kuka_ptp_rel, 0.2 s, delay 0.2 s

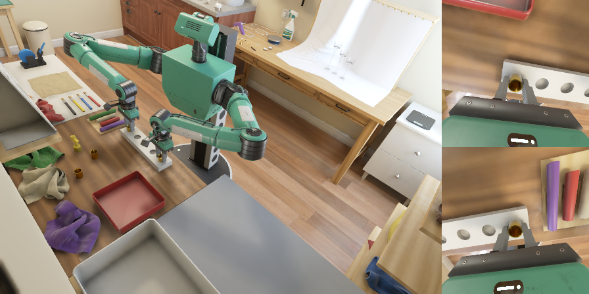R joints 107 36 -103 128 -81 80 -80, 419 -107 847, 0 0 -100, -18 -98 0, 29. L joints 104 42 -101 123 97 -83 69, 464 145 846, 0 0 -100, -17 -99 0, 29. Torso joints 467. Base. Camera 1085 754 1727, -66 -34 -67, -57 81 14

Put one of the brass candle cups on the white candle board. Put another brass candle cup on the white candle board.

R: PTP_REL {A1 0.01, A2 -0.12, A3 0.07, A4 -0.09, A5 0.11, A6 0.03, A7 0.02}
R: GRIP(23.4)
L: PTP_REL {A1 -0.15, A2 -0.07, A3 -0.06, A4 -0.18, A5 -0.10, A6 0.07, A7 -0.10}
L: GRIP(23.3)
